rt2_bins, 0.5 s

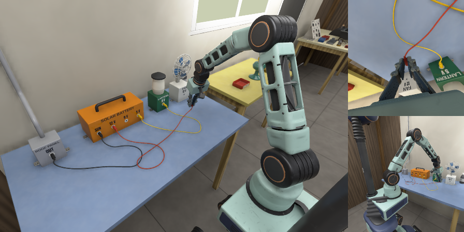R 593 -191 90, 30 -16 -94, 27 96 -8, 11. Base. Camera -9 479 680, 59 -53 -61, -64 -77 6

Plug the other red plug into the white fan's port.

0 185 81 114 124 129 179 255 128 128 128
